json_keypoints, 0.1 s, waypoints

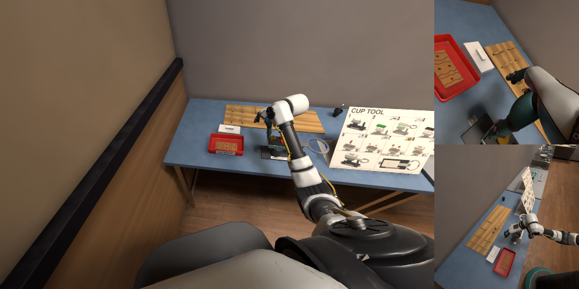R 523 -376 152, 0 0 -100, 100 7 0, 96, tips 15 -12 123, 24 105 125, 6 105 126, -10 41 66, -21 39 59. Base. Head -15 50. Camera 66 -25 663, 62 -16 -77, -26 -97 0
{"arm": {"points": [523.5, -375.5, 271.9, 465.6, -379.9, 152.0, 581.3, -372.1, 151.9], "thumb": [14.6, -11.9, 122.9], "index": [23.5, 104.6, 124.7], "middle": [5.9, 105.4, 125.9], "ring": [-10.0, 40.7, 65.5], "little": [-21.2, 39.5, 59.3]}, "base": [0.0, 0.0, 0.000], "head": [-0.263, 0.872]}

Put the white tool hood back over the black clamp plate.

{"arm": {"points": [534.6, -367.3, 270.2, 486.4, -371.6, 150.6, 580.9, -364.4, 149.8], "thumb": [14.6, 5.3, 124.0], "index": [23.5, 92.7, 125.3], "middle": [5.8, 93.8, 125.3], "ring": [-10.1, 40.7, 65.7], "little": [-21.6, 39.5, 58.5]}, "base": [-0.3, -0.2, 0.000], "head": [-0.260, 0.874]}
